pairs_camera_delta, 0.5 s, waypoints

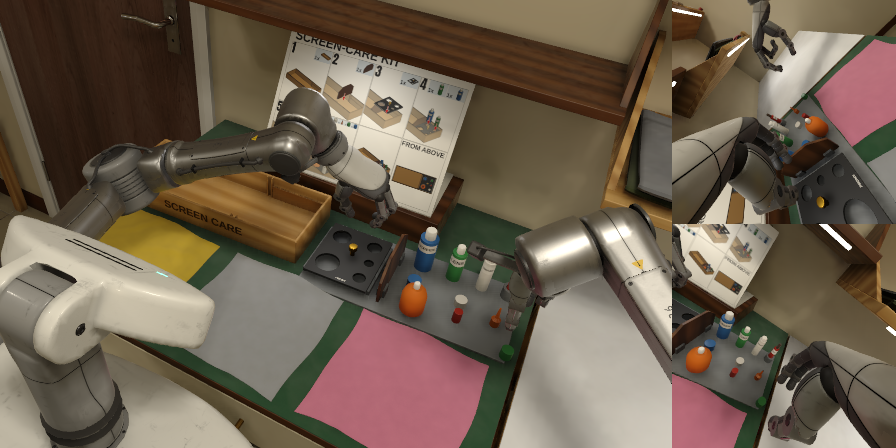R 278 130 836, -9 75 65, 54 -51 66, 45, tips 14 20 134, 26 81 135, 6 81 135, -11 43 71. L 50 -16 1010, 2 56 83, -96 -23 18, 31, tips 15 -27 134, 25 -75 135, 7 -75 135, -10 -44 71. Base. Camera 800, 9 -75 -65

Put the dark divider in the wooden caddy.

R: position x=+0 y=+0 z=+0 rotation rx=+0.0 ry=+0.0 rz=+0.0 grip=+1 thumb thumb_x=+0 thumb_y=+0 thumb_z=+0 index index_x=+0 index_y=+0 index_z=+0 middle middle_x=+0 middle_y=+0 middle_z=+0 ring ring_x=+0 ring_y=+0 ring_z=+0 | L: position x=+70 y=+24 z=-1 rotation rx=+1.8 ry=+4.9 rz=+5.4 grip=+1 thumb thumb_x=+0 thumb_y=+0 thumb_z=-1 index index_x=+0 index_y=+0 index_z=+0 middle middle_x=+0 middle_y=+0 middle_z=+0 ring ring_x=+0 ring_y=+1 ring_z=+0 | base forward=+0 left=+0 turn_left=+0.0
